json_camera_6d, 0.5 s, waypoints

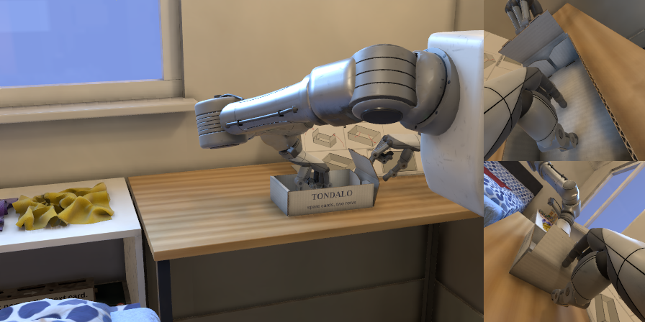R 386 29 1606, -55 79 27, -83 -50 -24, 27, tips 14 21 134, 17 81 135, 7 47 80, -11 44 71. L 199 103 1577, 2 96 27, -92 12 -37, 32, tips 13 -14 134, 17 -77 134, 7 -47 79, -11 -44 70. Base. Camera 1305, -1 -96 -27
{"right": {"position": [0.386, 0.029, 1.606], "rotation": [0.056, 0.354, -0.934, -0.835, -0.496, -0.238], "gripper": 0.027, "thumb": [0.014, 0.021, 0.134], "index": [0.017, 0.081, 0.135], "middle": [0.007, 0.047, 0.080], "ring": [-0.011, 0.044, 0.071]}, "left": {"position": [0.199, 0.103, 1.577], "rotation": [0.391, 0.245, -0.887, -0.920, 0.122, -0.372], "gripper": 0.032, "thumb": [0.013, -0.014, 0.134], "index": [0.017, -0.077, 0.134], "middle": [0.007, -0.047, 0.079], "ring": [-0.011, -0.044, 0.070]}, "base": [0.000, 0.000, 0.000]}

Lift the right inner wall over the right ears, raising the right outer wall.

{"right": {"position": [0.353, 0.030, 1.605], "rotation": [0.230, 0.523, -0.820, -0.742, -0.451, -0.496], "gripper": 0.028, "thumb": [0.014, 0.020, 0.134], "index": [0.016, 0.083, 0.135], "middle": [0.007, 0.047, 0.080], "ring": [-0.011, 0.043, 0.071]}, "left": {"position": [0.200, 0.119, 1.581], "rotation": [0.385, 0.240, -0.891, -0.923, 0.134, -0.362], "gripper": 0.036, "thumb": [0.013, -0.015, 0.134], "index": [0.016, -0.087, 0.136], "middle": [0.007, -0.047, 0.079], "ring": [-0.011, -0.044, 0.070]}, "base": [0.000, 0.000, 0.000]}
